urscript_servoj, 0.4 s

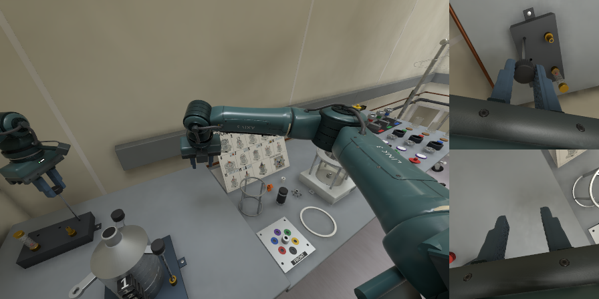R joints 92 29 -90 94 -108 86 75, 546 -106 222, 34 -5 -94, -16 -99 -1, 42. L joints 97 32 -107 46 -76 85 -98, 612 331 193, -2 -1 -100, -94 35 2, 24. Torso joints 486. Base. Camera 113 -30 573, 78 -28 -56, -34 -94 0
servoj([1.6044, 0.4995, -1.5636, 1.6406, -1.8790, 1.4951, 1.3150]) # right
rq_move(157) # right
servoj([1.6864, 0.5618, -1.8710, 0.8066, -1.3233, 1.4906, -1.7154]) # left
rq_move(199) # left
set_torso([0.486])
set_base([0.000, 0.000, 0.0000])

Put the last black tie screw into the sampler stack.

servoj([1.6044, 0.5002, -1.5635, 1.6416, -1.8791, 1.4951, 1.3153]) # right
servoj([1.7445, 0.5576, -1.8580, 0.7956, -1.3192, 1.5588, -1.7197]) # left
rq_move(222) # left
set_base([0.000, 0.000, 0.0001])
